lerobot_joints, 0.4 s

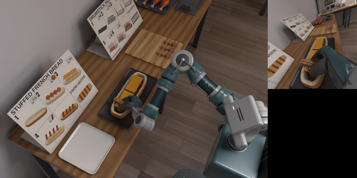R joints 108 18 -121 111 -129 105 20, 589 -77 73, 81 1 -58, 2 -100 1, 8, tips 15 31 124, 15 62 125, 7 45 63, -10 43 56, -22 42 51. Torso joints 595. Base. Camera 227 545 1212, 25 -52 -82, -88 -47 3
{"j1.pos": 107.6, "j2.pos": 18.0, "j3.pos": -120.6, "j4.pos": 110.6, "j5.pos": -128.6, "j6.pos": 104.9, "j7.pos": 20.5, "grip.pos": 8, "thumb_x.pos": 15.2, "thumb_y.pos": 30.5, "thumb_z.pos": 123.9, "index_x.pos": 15.4, "index_y.pos": 61.8, "index_z.pos": 125.0, "middle_x.pos": 6.8, "middle_y.pos": 44.9, "middle_z.pos": 62.6, "ring_x.pos": -10.1, "ring_y.pos": 43.4, "ring_z.pos": 55.6, "little_x.pos": -22.1, "little_y.pos": 42.1, "little_z.pos": 50.8, "t1.pos": 595.4, "forward.pos": 0.0, "left.pos": 0.0, "turn_left.pos": 0.0}

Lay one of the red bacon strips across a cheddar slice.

{"j1.pos": 107.6, "j2.pos": 18.0, "j3.pos": -120.6, "j4.pos": 110.6, "j5.pos": -128.6, "j6.pos": 104.9, "j7.pos": 20.5, "grip.pos": 13, "thumb_x.pos": 15.2, "thumb_y.pos": 26.5, "thumb_z.pos": 124.2, "index_x.pos": 15.3, "index_y.pos": 65.5, "index_z.pos": 125.5, "middle_x.pos": 6.7, "middle_y.pos": 44.4, "middle_z.pos": 63.3, "ring_x.pos": -10.2, "ring_y.pos": 43.6, "ring_z.pos": 55.4, "little_x.pos": -21.4, "little_y.pos": 41.3, "little_z.pos": 50.6, "t1.pos": 595.4, "forward.pos": 0.0, "left.pos": 0.0, "turn_left.pos": 0.0}
